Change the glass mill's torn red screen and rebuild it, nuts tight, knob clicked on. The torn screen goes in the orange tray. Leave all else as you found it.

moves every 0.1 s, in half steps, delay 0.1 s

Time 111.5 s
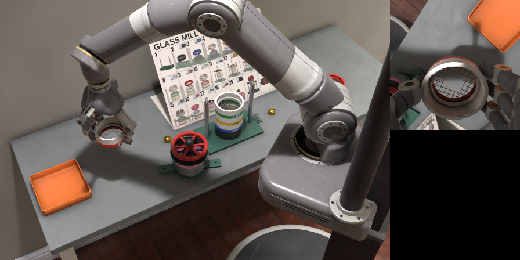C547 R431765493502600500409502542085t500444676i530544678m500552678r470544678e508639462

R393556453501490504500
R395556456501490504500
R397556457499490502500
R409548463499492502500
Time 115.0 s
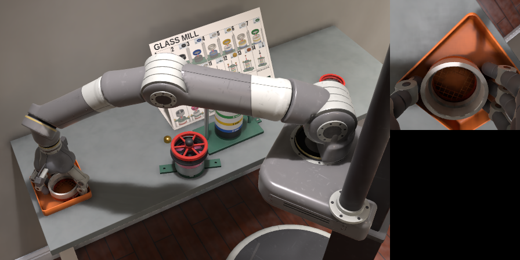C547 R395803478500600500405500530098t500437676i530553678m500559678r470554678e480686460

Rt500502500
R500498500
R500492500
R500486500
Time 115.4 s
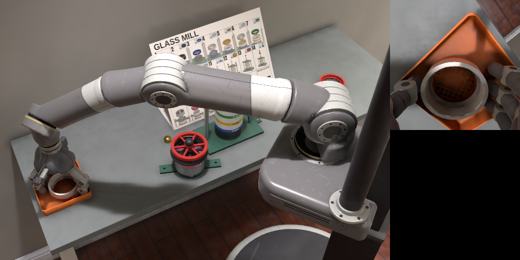C547 R395803478500600500405500530099t500437676i530559678m500559678r470559678e480686460

R500482500e501492490
R500482500e501492490
Re501494496
hold
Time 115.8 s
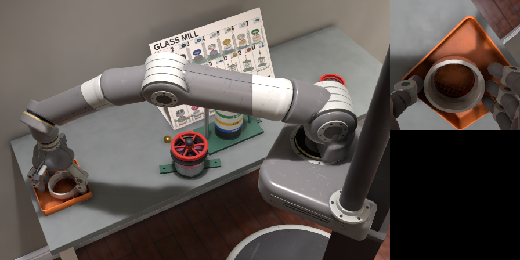C547 R395799477500600500405500530099t500438676i530559678m500559678r470559678e480684459

hold
hold
R500498500t500505500i500496500m500496500r500496500
Rt500513500i500488500m500488500r500488500
Ri500488500m500488500r500488500
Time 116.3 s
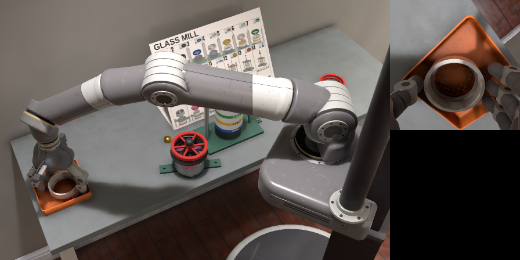C547 R395800478500600500405500530097t500438676i530559678m500559678r470559678e480684459

Ri500495500m500495500r500495500
Rt500495500i500495500m500501500r500495500
Rt500501500i500498500m500497500r500498500
Rt500507500i500495500m500493500r500495500
Rt500514499i500494499m500491499r500494499
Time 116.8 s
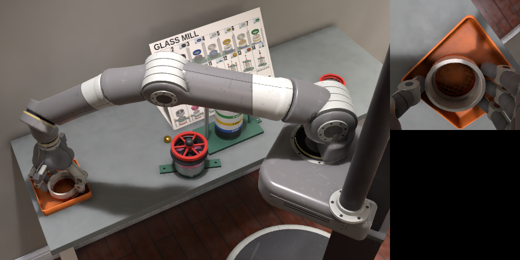C547 R395799478500600500405500530088t500443676i530547678m500554678r470547678e480683459

hold
Rt500516498i500492499m500488499r500492499
Rt500516499m500487500
R500494500
R500486500t500515499
R502476501
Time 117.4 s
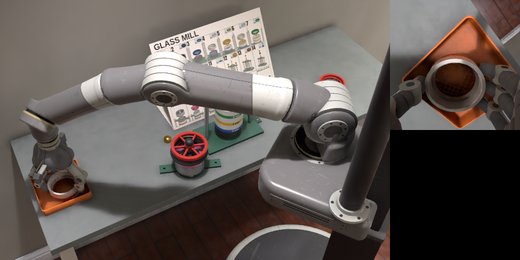C547 R395799478500600500405500530085t500445676i530545678m500554678r470545678e480683459

R502468501
R500454500
R500442500
R500450500
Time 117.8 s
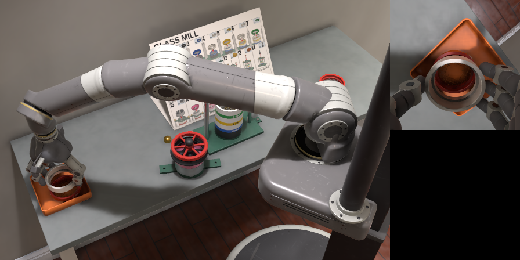C547 R395790478500600500405500530085t500445676i530545678m500553678r470545678e482679459

R500466500
R500486500
R500496500
hold
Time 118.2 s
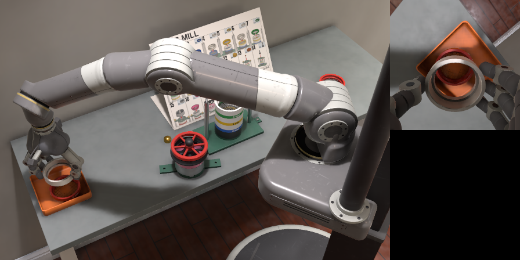C547 R395784478500600500405500530085t500445676i530545678m500553678r470545678e483674458

hold
R507494505
R517486512
R537480528
R557476544
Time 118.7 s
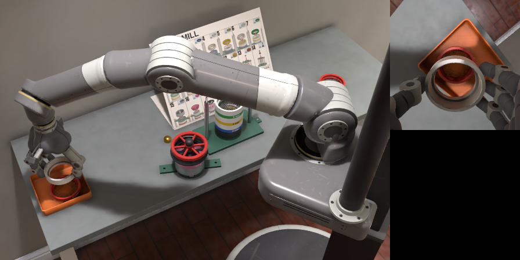C547 R397783479500600500405500530085t500445676i530545678m500553678r470545678e484672459

R574472560
R588468570
R597464573
R598464575
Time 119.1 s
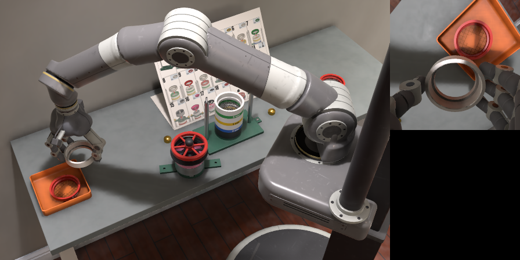C547 R412777491499600500405499530085t500445676i530545678m500553678r470545678e493656463

R596464577
R596464577
R598464575
R598466575
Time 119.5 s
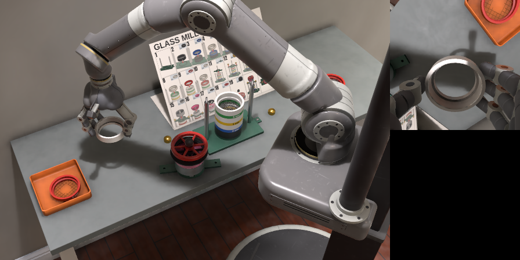C547 R434769508499600500405499530085t500445676i530545678m500553678r470545678e506642471

R598466577
R596464577e551468518
R596464577
R596466575
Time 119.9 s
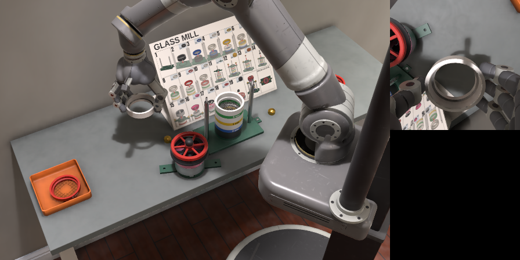C547 R456761525499600500405499530085t500445676i530545678m500553678r470545678e519632476

R596466575
R598466575
R601472574
R604480571
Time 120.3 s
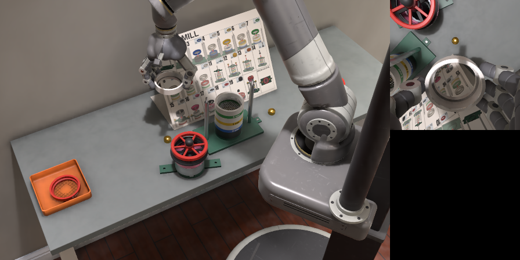C547 R478753542499600500405499530085t500445676i530545678m500553678r470545678e531627481

R608490566501500498500
R612500561
R612510555
R614520549
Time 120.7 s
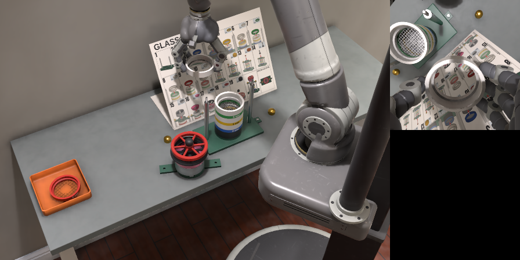C547 R502751557499600500405500530085t500445676i530545678m500553678r470545678e540624486

R616530544
R616536539
R614538537
R616538537
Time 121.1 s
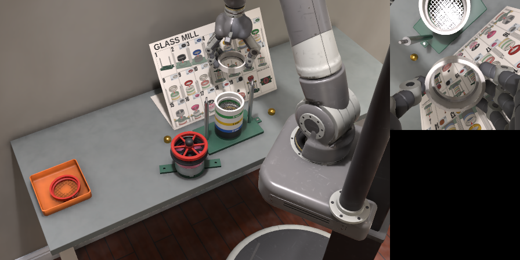C547 R528757567500600500405500530085t500445676i530545678m500553678r470545678e546625493

R616538537
R614538537
R614536537e524522553
R616536537
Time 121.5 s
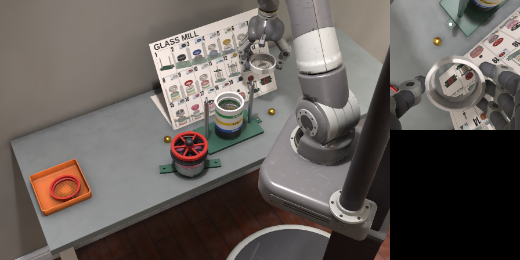C547 R554766575500600500405500530085t500445676i530545678m500553678r470545678e551628505

R616538537
R616538537
R615538535
R615538535
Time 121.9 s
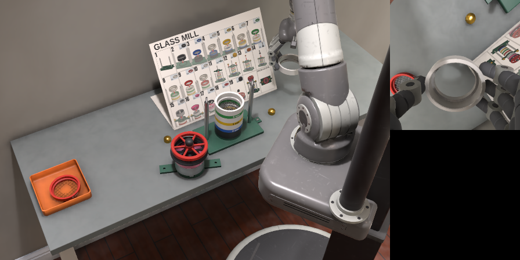C547 R580775584500600499405500530085t500445676i530545678m500553678r470545678e560635518

R614538537
R611536535
R597532531
R580526524
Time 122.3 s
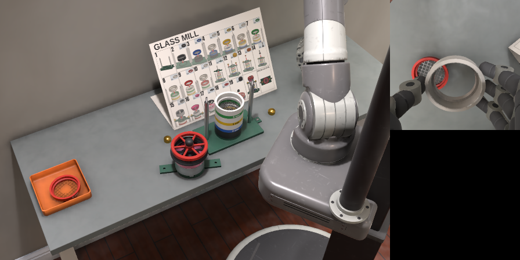C547 R606783592500600499405500530085t500445676i530545678m500553678r470545678e573645530

R553516517
R530508511
R513504505
hold
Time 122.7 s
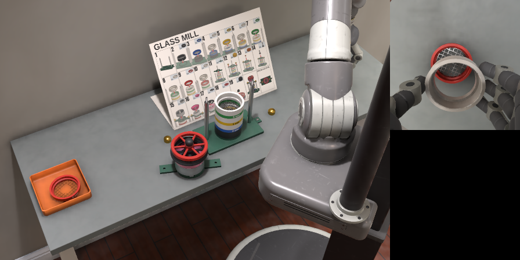C547 R619788596500600500405500530085t500445676i530545678m500553678r470545678e581651535

hold
hold
hold
R500508494
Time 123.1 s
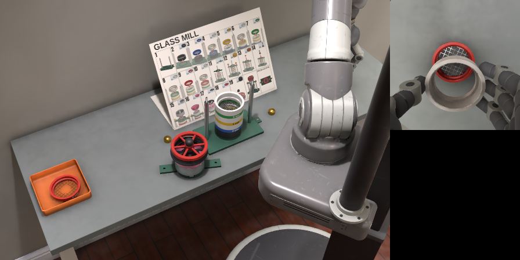C547 R619788596500600500405500530085t500445676i530545678m500553678r470545678e581651535

R500520487
R500530483
R500536483e499514510
R498534489e498516512
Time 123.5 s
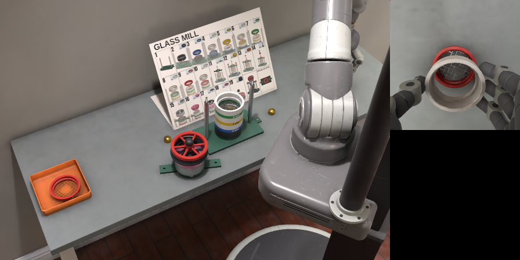C547 R619792594500600500405500530085t500445676i530545678m500553678r470545678e582652535

R498528495
R501518498
R501510498
R500504500
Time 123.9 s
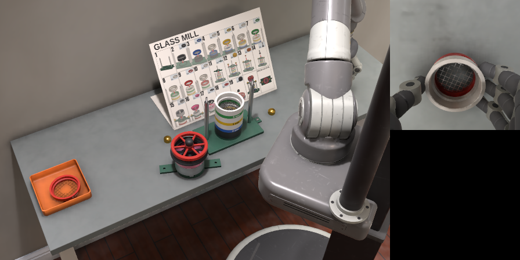C547 R619798592500600500405500530085t500445676i530545678m500553678r470545678e582655538

R500504500
R500504500
R500504500
R500504500
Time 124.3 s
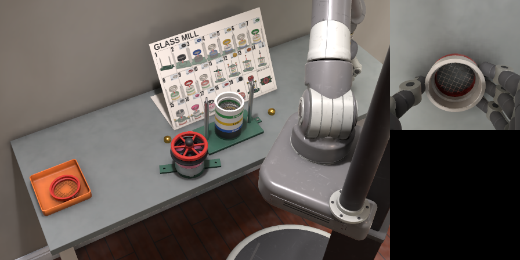C547 R619800592500600500405500530085t500445676i530545678m500553678r470545678e583656538

R500504500
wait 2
Rt500512499i500494500m500491499r500494500
Rt500504500i500498500m500497500r500498500
Rt500499500i500501500m500501500r500501500
Rt500498500i500502500m500502500r500502500
Rt500497500i500504500m500503500r500504500
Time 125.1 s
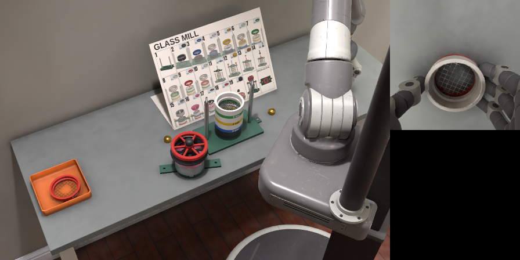C547 R619800592500600500405500530089t500443676i530547678m500555678r470547678e583657539

Rt500496500i500505500m500504500r500505500
Rt500492500i500512500m500507500r500513500
Rt500495500m500504500r500511500
Rt500498500m500501500
hold
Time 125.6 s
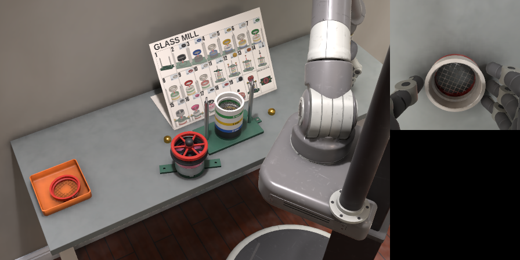C547 R619800592500600500405500530100t500437676i530558678m500561678r470558678e583657539

R500500500
R500506500
R500514500
R500518500
R501516498
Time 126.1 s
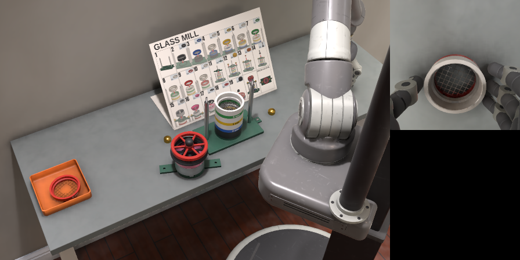C547 R619802592500600500405500530099t500438676i530559678m500560678r470559678e583658539

R501510498
hold
hold
hold
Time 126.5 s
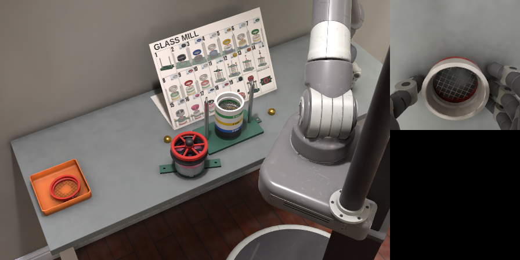C547 R619804592500600500405500530099t500438676i530559678m500560678r470559678e584659540

Rt500511500i500491500m500492500r500492500
Rt500514500i500488500m500488500r500488500
Rt500513500i500488500m500488500r500488500
Rt500496500i500495500m500501500r500495500
Rt500499500i500500501m500499500r500501500
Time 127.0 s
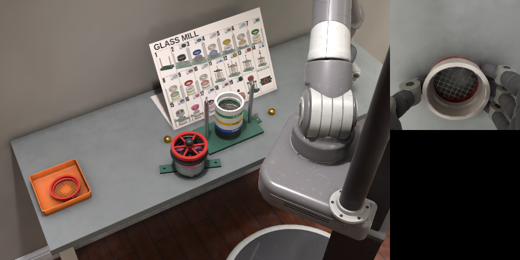C547 R619804592500600500405500530086t500445676i530548678m500555678r470549678e584659540

Rt500505500i500498500m500497500r500498500
Rt500513499i500495500m500493500r500495500
Rt500517498i500492499m500491499r500493499
Rm500490499
Rt500516498i500491499m500488499r500492499
R500496500
R500490500
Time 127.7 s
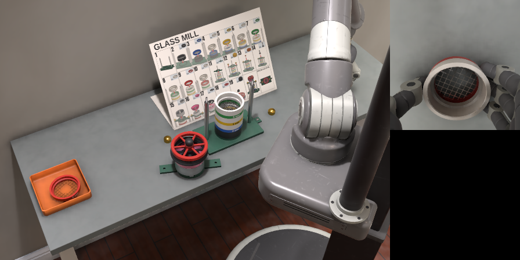C547 R619804592500600500405500530085t500447676i530547678m500555678r470547678e584659540

R500480500
R500470500
R493454495
R484436490500502500500
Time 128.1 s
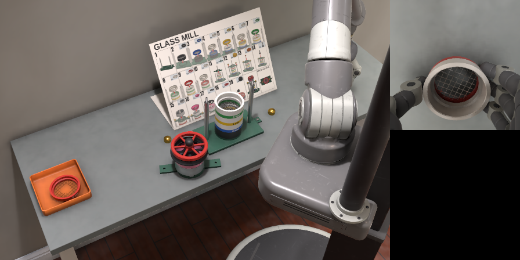C547 R619800592500600500405500530085t500447676i530547678m500555678r470547678e583656538

R463428478500506500500
R434428464498508499500
R417428453498510499500
R408428448498512499500
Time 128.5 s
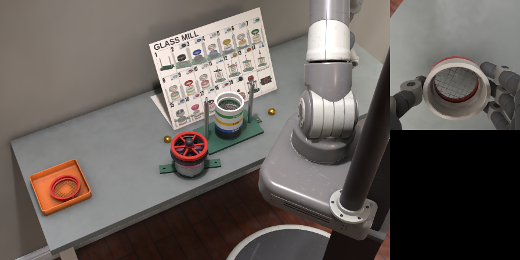C547 R611785587500600501406500534085t500447676i530547678m500555678r470547678e576644529

R409428446497512501500
R409428446497512501500
R409428446498512499500
R407428446498512499500
